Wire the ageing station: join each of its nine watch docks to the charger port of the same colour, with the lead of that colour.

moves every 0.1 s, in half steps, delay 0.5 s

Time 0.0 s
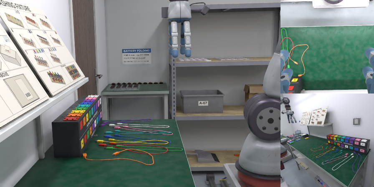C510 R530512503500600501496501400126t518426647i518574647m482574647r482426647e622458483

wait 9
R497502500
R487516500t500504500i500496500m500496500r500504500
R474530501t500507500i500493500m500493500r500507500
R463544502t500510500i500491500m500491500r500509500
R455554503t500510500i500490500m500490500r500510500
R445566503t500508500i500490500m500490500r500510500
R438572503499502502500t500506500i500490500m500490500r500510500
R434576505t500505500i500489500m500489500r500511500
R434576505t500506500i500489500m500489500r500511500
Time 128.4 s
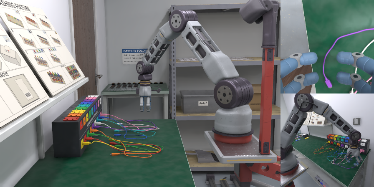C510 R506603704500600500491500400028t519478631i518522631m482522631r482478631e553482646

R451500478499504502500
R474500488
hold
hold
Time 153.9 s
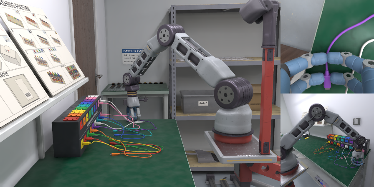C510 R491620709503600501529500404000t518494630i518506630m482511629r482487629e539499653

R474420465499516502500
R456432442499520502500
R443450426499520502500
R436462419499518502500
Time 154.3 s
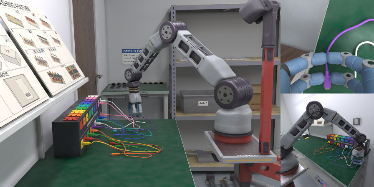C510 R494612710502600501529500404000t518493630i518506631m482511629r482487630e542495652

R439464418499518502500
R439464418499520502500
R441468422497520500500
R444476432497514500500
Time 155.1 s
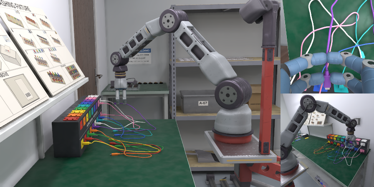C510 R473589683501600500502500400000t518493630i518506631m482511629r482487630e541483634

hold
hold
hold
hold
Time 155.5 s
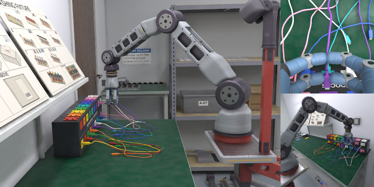C510 R463588673500600500496500400000t518493630i518506631m482511629r482487630e536484628

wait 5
R497500500
R483498502
R470496503500498500500
R468498503
R474502501
R479508501
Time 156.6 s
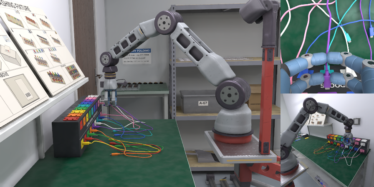C510 R462589673500600499496499400000t518493630i518506631m482511629r482487630e534485629

R484508501
R484504501
R486498499
R482498501r500525483
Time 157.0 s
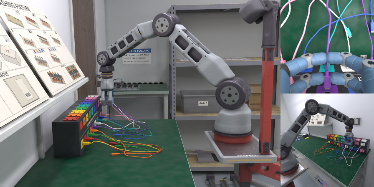C510 R457589673500600499497499400000t518493630i518506631m482511629r482487630e531488629

R480496500
R482496501
hold
hold
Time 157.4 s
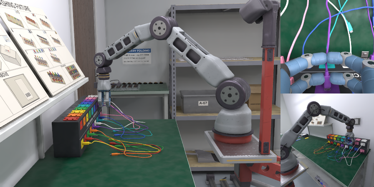C510 R454590674500600499497499400000t518493630i518506631m482511629r482489629e529491630

hold
hold
hold
R482500501r500525482
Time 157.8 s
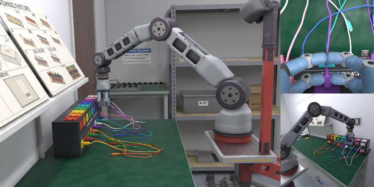C510 R453590674500600499497499400000t518493631i518506631m482511629r482489629e528492630

R480498500
R480498500
hold
hold
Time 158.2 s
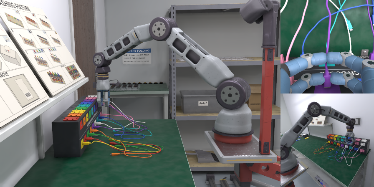C510 R453590674500600499497499400000t518493631i518506631m482511629r482489629e528492630

hold
R493498500t500515487i500475480m500477484r500523485
R500498500t500504494i500490491m500489493r500511494
R500498500t500490500i500509498m500505500r500496500
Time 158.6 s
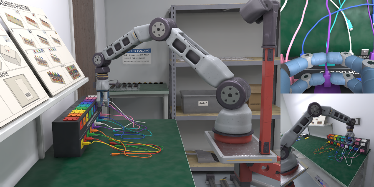C510 R452590674500600499497499400000t518493631i518506631m482511629r482488629e528492630

R498498499t501485502i500517500m500511501r500490501
Rt501485502i500518501m500513501r500489501
R501498498t500493500i500511501m500508501
R507490500i500504501r500497501
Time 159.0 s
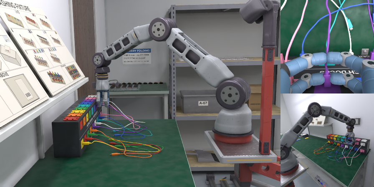C510 R452590674500600499497499400000t518493631i518506631m482511629r482488629e528492630

R515478496m500500501
R528474486t500501500m500499500r500501500
R539480472i500499500
R548494456
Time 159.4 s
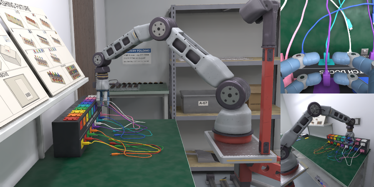C510 R452590673500600499497499400023t519479632i518519630m482520630r482480630e528492630

R556508447
R556522442501502498500
R555534444
R543546457
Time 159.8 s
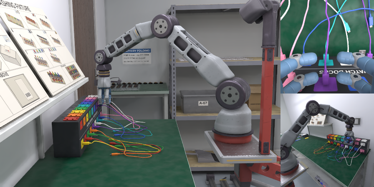C510 R455586672500600500497500400029t518478631i518523631m482522631r482477631e531488628

R528554473
R512554484
R505544494
R501524498
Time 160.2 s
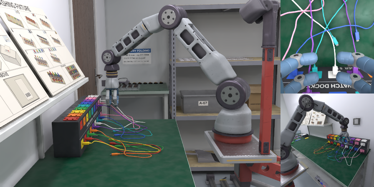C510 R466587662500600500497500400028t518478631i518522631m482522630r482478631e539479622

R500508500
R500500500
hold
R500502500500498500500t500501500i500498500m500499500r500502500
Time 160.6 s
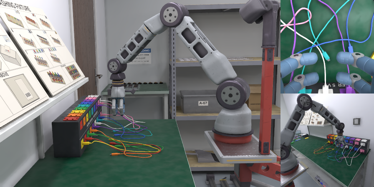C510 R473598655500600500496500400028t518478631i518522631m482522630r482478631e539478620

R493512492500488500500t500500499i500499500r500501500
R488524486500478500500t500504498i500492497m500493497r500508497
R487534485500472500500t500501500i500499500m500499500r500501500
R490540487500468500500i500499500m500499500r500501500
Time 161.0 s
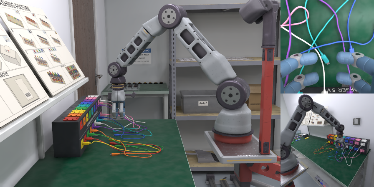C510 R473601654500600500496500400028t518478631i518522631m482522630r482478631e538479621

R493544492500470500500t500506498i500491497m500491497r500509497
R498544496500476500500t500500501i500500501m500500501r500500501
R498540499t500501500i500498500m500498500r500502500
R499534502502496501500t500499501i500504502m500504502r500496502
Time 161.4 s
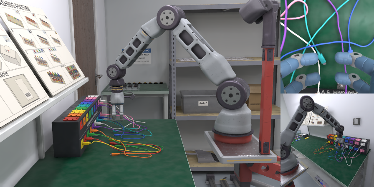C510 R471605653500600500507500400021t518480629i518518629m482518629r482482629e536480621

R496520512i500503501
R493508522
R491502528
R492500527
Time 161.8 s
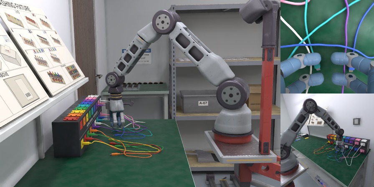C510 R470614651501600500527500404016t518482630i518515629m482515629r482485629e531485622

R498504519
R506510509
R519510505
R532506507
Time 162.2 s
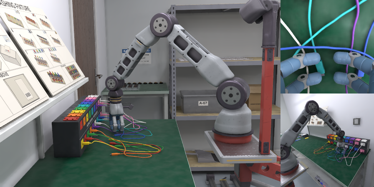C510 R469618654500600500527500404019t518482630i518518630m482518630r482483630e529488624

R525502507
hold
hold
R500500500t500499501
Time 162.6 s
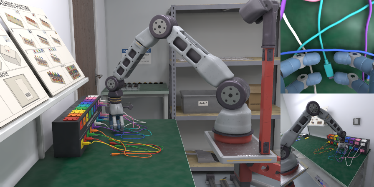C510 R469619658500600501527500404019t518482630i518518630m482518630r482483630e528489626

R500500500500498500500
R499502502500488500500
R495502504500480500500
R495502504500484497500
R499500502501494496500
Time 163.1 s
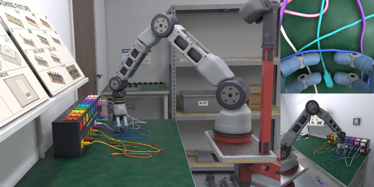C510 R473619659500600501527501404019t518482630i518518630m482518630r482482630e530488627

R500504500
R500506500501500498500t500502499i500498500m500499500r500502500
R500508500t500506499i500495500m500495500r500505500
Rt500505500
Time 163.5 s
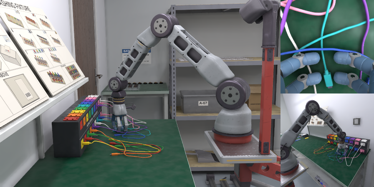C510 R473620659500600501536500407020t518482631i518518631m482518630r482482630e530488627

R500508500t500504500i500495500
Rt500503500i500495500m500496500r500505500
R501508498t500503500i500495500m500496500
Rt500503500i500495500m500496501r500504501
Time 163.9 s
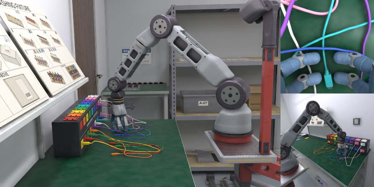C510 R473620659502600501537500407018t518483630i518517631m482518630r482483630e529489627

Rt500503500i500495500m500501500r500500501
Rt500504500i500495500m500501500
Rt500504500i500495500
Rt500504500i500495500m500501501
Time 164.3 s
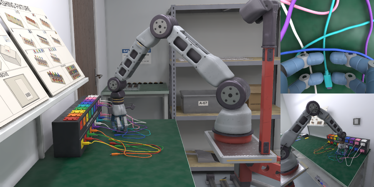C510 R473620659502600501537500407007t518488630i518511630m482513630r482486630e529489627

Rt500504500
Rt500503498i500494497m500495498r500505498
R501510498t500510492i500483488m500484491r500516491
Rt500517487i500475479m500476483r500525483
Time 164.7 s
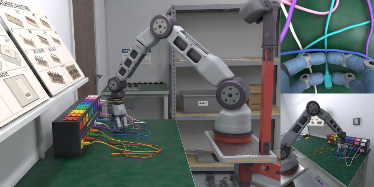C510 R473620659502600501537501407000t518492631i518506631m482513630r482486630e529489627

Rt500518486i500473477m500475481r500526481
hold
hold
hold
